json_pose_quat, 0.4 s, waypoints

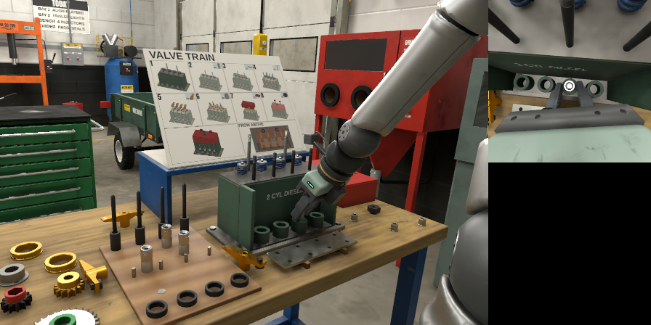R 499 -174 53, 52 8 -85, 17 -99 1, 29. Base. Camera -55 367 366, 80 -54 -26, -55 -83 4
{"arm": {"position": [0.499, -0.174, 0.053], "rotation": [0.020, -0.958, -0.084, -0.273], "gripper": 0.029}, "base": [0.000, 0.000, 0.000]}

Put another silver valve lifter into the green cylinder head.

{"arm": {"position": [0.463, -0.138, 0.083], "rotation": [0.024, -0.957, -0.085, -0.276]}}
